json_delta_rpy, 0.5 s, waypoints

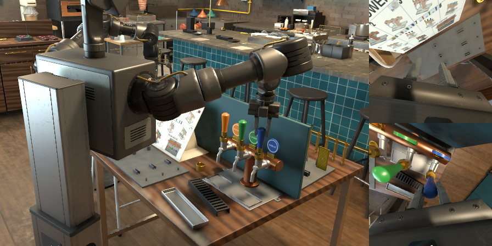R 504 -377 295, 0 0 -100, 32 -95 0, 30. L 611 261 312, 0 0 -100, -86 -51 0, 44. Base. Camera -696 -879 817, 76 54 -36, 59 -81 2

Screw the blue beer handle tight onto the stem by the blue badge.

{"right": {"rotation": {"roll": 0.0, "pitch": 0.0, "yaw": 3.8}, "grip": 0.41}, "left": {"position": {"x": -0.1, "y": -0.4, "z": -0.4}, "rotation": {"roll": 0.0, "pitch": -0.1, "yaw": -0.5}}}
